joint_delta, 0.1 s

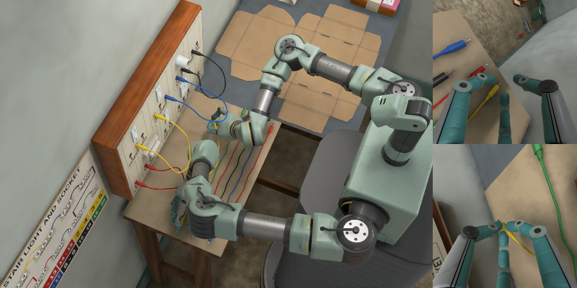R joints 80 20 -111 107 72 -120 15, 571 -133 59, 68 -34 -65, -28 70 -65, 8, tips 0 -13 147, 11 4 144, -10 3 143. L joints 83 15 -114 82 123 -138 33, 516 236 44, 0 73 -69, 0 69 73, 36, tips 0 25 147, 23 -13 146, -22 -13 146. Torso joints 365. Base. Camera 155 766 1660, 20 -45 -87, -91 -41 0

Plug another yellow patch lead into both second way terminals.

R498515496528443523483492t500500500i491500496m508500497 L491482510485511484514499t500500500i500501500m500500500 B500500500
